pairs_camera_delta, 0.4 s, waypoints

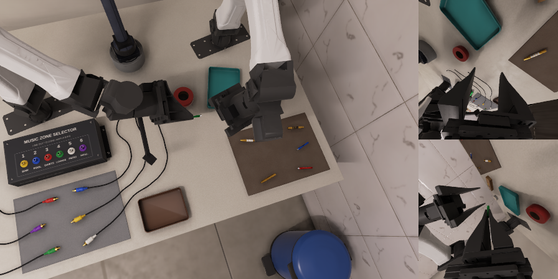R -53 -56 741, 85 -16 51, -51 4 86, 4. L 64 -83 775, -46 16 87, 49 87 10, 52. Camera 811, 7 -31 -95

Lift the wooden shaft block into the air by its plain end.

R: position x=-50 y=-21 z=-32 rotation rx=-12.1 ry=-11.7 rz=+6.6 grip=-4 | L: position x=+63 y=-9 z=+27 rotation rx=+13.8 ry=+18.1 rz=-19.8
